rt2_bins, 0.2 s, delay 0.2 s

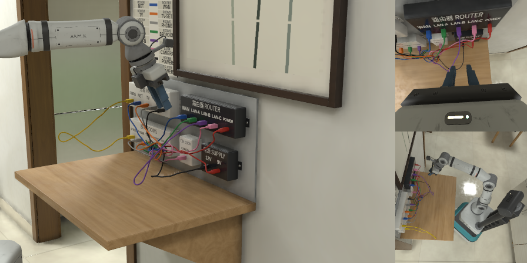R 569 244 272, 35 27 -90, 61 -79 1, 26. Base. Camera 754 -1305 564, -6 97 -23, 100 6 0

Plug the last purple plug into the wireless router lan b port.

0 119 121 129 127 129 128 196 128 128 128
